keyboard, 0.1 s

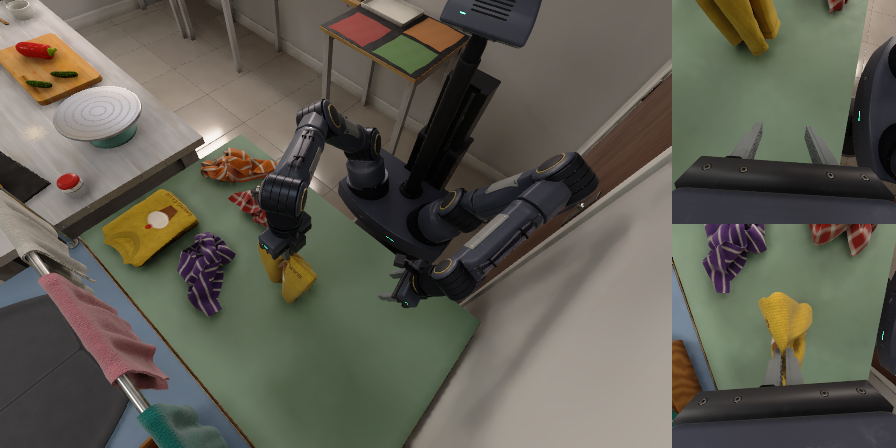R -66 690 330, -3 100 -3, 66 4 75, 4. L 200 807 298, -40 88 25, 51 -1 86, 60. Base. Camera 1747, 6 86 51, 100 -7 0

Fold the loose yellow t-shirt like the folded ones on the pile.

R> a3 f7 s4 x1
